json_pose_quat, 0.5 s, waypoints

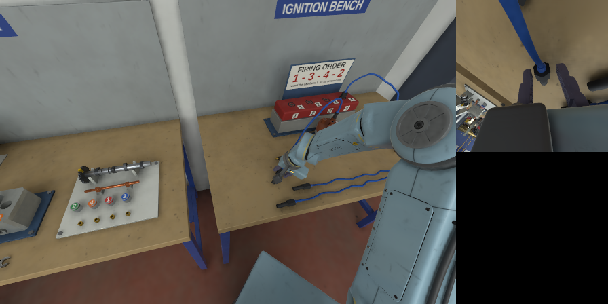R 454 298 43, 4 38 -92, 15 -92 -37, 36. Base. Camera 4 228 630, 54 37 -76, 56 -83 0
{"arm": {"position": [0.454, 0.298, 0.043], "rotation": [0.193, -0.978, -0.068, -0.035], "gripper": 0.036}, "base": [0.000, 0.000, 0.000]}

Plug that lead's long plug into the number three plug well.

{"arm": {"position": [0.454, 0.297, 0.043], "gripper": 0.000}}
